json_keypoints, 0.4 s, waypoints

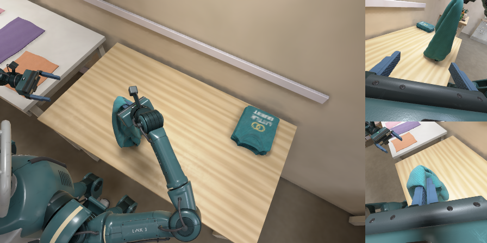R 452 -91 1180, 26 79 -56, 95 -30 1, 5. L 392 301 1077, 42 -87 -26, -90 -44 0, 110. Base. Camera 192 -465 1844, 41 21 -89, 51 -86 3
{"right": {"points": [421.0, -185.7, 1246.9, 439.8, -87.2, 1179.6, 463.7, -94.8, 1179.9]}, "left": {"points": [341.2, 405.1, 1107.4, 333.3, 272.3, 1076.9, 450.3, 329.1, 1076.7]}, "base": [0.0, 0.0, 0.000]}

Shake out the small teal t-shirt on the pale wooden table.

{"right": {"points": [406.0, -161.3, 1314.9, 435.4, -58.1, 1259.6, 460.1, -68.4, 1259.9]}, "left": {"points": [341.3, 405.2, 1107.4, 333.5, 272.4, 1076.9, 450.4, 329.2, 1076.6]}}
